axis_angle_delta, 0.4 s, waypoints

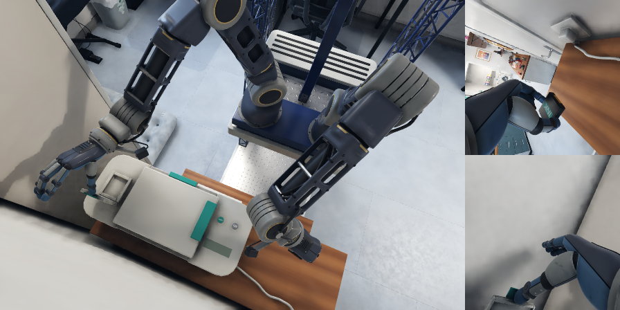R 751 -396 261, 85 0 -53, 50 -34 80, 81, tips 12 -11 103, 18 89 104, 3 90 105, -11 90 102. L 635 120 114, -23 6 -97, -24 -97 0, 22, tips 13 -15 105, 12 -62 105, 5 -37 55, -9 -34 50. Camera 773 -25 838, -38 -14 -91, -39 92 2

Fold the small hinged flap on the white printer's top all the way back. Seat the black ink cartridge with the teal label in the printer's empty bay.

right position: 0.6 0.1 0.0; rotation: -0.11 -0.74 -0.66 0.3; thumb: 0.0 0.1 0.0
left position: -0.2 -0.1 1.2; rotation: 0.01 0.03 -1.00 2.0; gripper: 0.7; thumb: 0.1 -1.6 -0.3; index: 0.3 1.4 -0.3; middle: 0.0 -0.1 -0.3; ring: 0.0 -0.1 -0.3
